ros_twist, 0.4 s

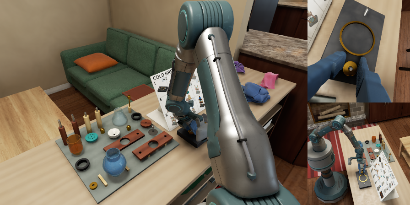R 514 -296 57, 0 -51 -86, -97 -23 13, 28. Base. Camera -33 223 713, 73 -39 -56, -47 -88 0

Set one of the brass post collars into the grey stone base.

twist: {linear: {x: 0.000, y: 0.000, z: -0.020}, angular: {x: 0.00, y: 0.00, z: 0.00}}
gripper: {position: 0.019}
cmd_vel: {linear: {x: 0.000, y: 0.000}, angular: {z: 0.000}}
